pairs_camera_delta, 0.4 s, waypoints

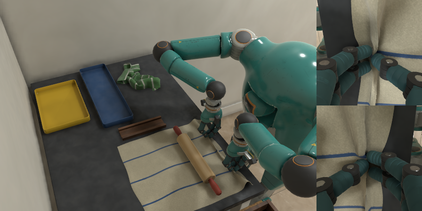R 210 118 1225, -1 74 67, 92 -26 30, 0, tips 0 -9 146, 12 5 147, -12 6 147. L 284 230 1102, -1 74 68, -92 26 -30, 0, tips 0 11 147, 12 -5 147, -12 -4 148. Base. Camera 932, 0 -74 -67

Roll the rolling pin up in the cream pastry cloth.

R: position x=+0 y=+1 z=+2 rotation rx=+0.2 ry=+0.1 rz=-0.1 thumb thumb_x=+0 thumb_y=+7 thumb_z=-3 index index_x=+0 index_y=-7 index_z=-2 middle middle_x=+0 middle_y=-6 middle_z=-2 | L: position x=+0 y=+2 z=+1 rotation rx=+0.0 ry=+0.1 rz=-0.2 thumb thumb_x=+0 thumb_y=-16 thumb_z=-7 index index_x=+0 index_y=+9 index_z=-4 middle middle_x=+0 middle_y=+9 middle_z=-5 | base forward=-1 left=+0 turn_left=+0.0
